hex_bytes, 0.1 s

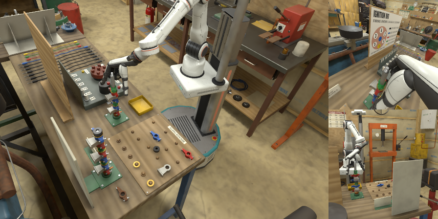R -207 753 904, -21 92 -33, -84 0 54, 94, tips 21 -13 176, 22 141 178, 9 64 101, -14 56 90, -30 56 80. Base. Camera 983, 5 71 71, 100 -8 0

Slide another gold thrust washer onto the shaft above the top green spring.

8008008008008008004718008008008008008008008008008017FF80D7FA80D809800800800
